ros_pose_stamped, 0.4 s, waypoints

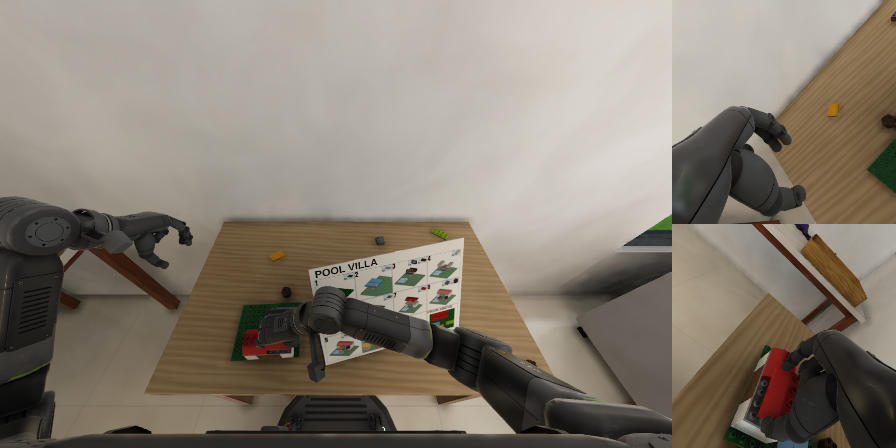R 234 151 106, 2 16 -99, -5 99 16, 40, tips 14 8 124, 15 80 125, 6 45 63, -10 43 56, -22 42 51. L 372 371 312, 1 -1 -100, -97 26 -1, 50, tips 15 -14 125, 24 -79 125, 6 -79 125, -10 -40 66, -22 -39 59. Base. Head 0 47. Camera 71 3 729, 68 0 -73, 0 -100 0
right_pose: {position: {x: 0.2342, y: 0.1514, z: 0.1056}, orientation: {x: -0.023, y: 0.997, z: 0.078, w: 0.010}}
right_gripper: {position: 0.0399}
right_thumb: {thumb_x: 0.0140, thumb_y: 0.0076, thumb_z: 0.1244}
right_index: {index_x: 0.0150, index_y: 0.0804, index_z: 0.1255}
right_middle: {middle_x: 0.0064, middle_y: 0.0447, middle_z: 0.0631}
right_ring: {ring_x: -0.0105, ring_y: 0.0425, ring_z: 0.0560}
right_little: {little_x: -0.0220, little_y: 0.0417, little_z: 0.0508}
left_pose: {position: {x: 0.3724, y: 0.3708, z: 0.3118}, orientation: {x: -0.609, y: 0.793, z: -0.004, w: 0.000}}
left_gripper: {position: 0.0497}
left_thumb: {thumb_x: 0.0152, thumb_y: -0.0145, thumb_z: 0.1247}
left_index: {index_x: 0.0239, index_y: -0.0792, index_z: 0.1251}
left_middle: {middle_x: 0.0063, middle_y: -0.0791, middle_z: 0.1254}
left_ring: {ring_x: -0.0095, ring_y: -0.0405, ring_z: 0.0663}
left_little: {little_x: -0.0217, little_y: -0.0395, little_z: 0.0594}
base: {forward: 0.0000, left: 0.0000, turn_left: 0.000}
head: {pan: 0.000, tilt: 0.820}

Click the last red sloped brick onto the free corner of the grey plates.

right_pose: {position: {x: 0.2322, y: 0.1535, z: 0.0827}, orientation: {x: -0.011, y: 0.996, z: 0.087, w: 0.027}}
right_gripper: {position: 0.0249}
right_thumb: {thumb_x: 0.0151, thumb_y: 0.0275, thumb_z: 0.1226}
right_index: {index_x: 0.0171, index_y: 0.0618, index_z: 0.1226}
right_ring: {ring_x: -0.0107, ring_y: 0.0428, ring_z: 0.0558}
right_little: {little_x: -0.0216, little_y: 0.0417, little_z: 0.0507}
left_pose: {position: {x: 0.3720, y: 0.3703, z: 0.3122}, orientation: {x: -0.612, y: 0.791, z: -0.001, w: 0.002}}
left_thumb: {thumb_x: 0.0152, thumb_y: -0.0143, thumb_z: 0.1247}
left_middle: {middle_x: 0.0063, middle_y: -0.0792, middle_z: 0.1253}
left_ring: {ring_x: -0.0095, ring_y: -0.0405, ring_z: 0.0664}
left_little: {little_x: -0.0214, little_y: -0.0396, little_z: 0.0586}
base: {forward: 0.0007, left: -0.0009, turn_left: 0.000}
